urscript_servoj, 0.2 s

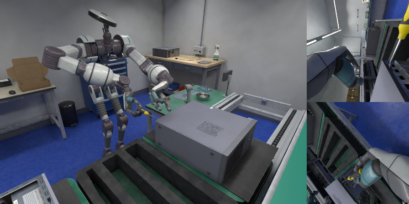R joints 116 48 -119 110 26 -61 -105, 834 -247 1013, 99 10 -6, -2 -34 -94, 14, tips 22 40 153, 34 73 154, 9 75 154. L joints 91 -8 -45 35 -89 28 72, 1054 -261 1109, 83 -28 -48, 13 94 -33, 24, tips 21 -27 153, 22 -89 155, 9 -54 93. Torso joints 495. Base. Camera 1582 -840 1496, -66 63 -41, 69 72 -1
servoj([2.0328, 0.8379, -2.0786, 1.9231, 0.4490, -1.0691, -1.8344]) # right
rq_move(225) # right
set_thumb([0.022, 0.040, 0.153]) # right
set_index([0.034, 0.073, 0.154]) # right
set_middle([0.009, 0.075, 0.154]) # right
servoj([1.5950, -0.1343, -0.7933, 0.6100, -1.5517, 0.4901, 1.2595]) # left
rq_move(204) # left
set_thumb([0.021, -0.027, 0.153]) # left
set_index([0.022, -0.089, 0.155]) # left
set_middle([0.009, -0.054, 0.093]) # left
set_torso([0.495])
set_base([0.000, 0.000, 0.0000])

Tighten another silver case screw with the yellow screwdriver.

servoj([2.0320, 0.8364, -2.0781, 1.9198, 0.4490, -1.0675, -1.8348]) # right
rq_move(254) # right
set_thumb([0.024, 0.059, 0.147]) # right
set_index([0.031, 0.061, 0.149]) # right
set_middle([0.009, 0.067, 0.150]) # right
set_thumb([0.021, -0.028, 0.153]) # left
set_base([0.000, 0.000, 0.0001])
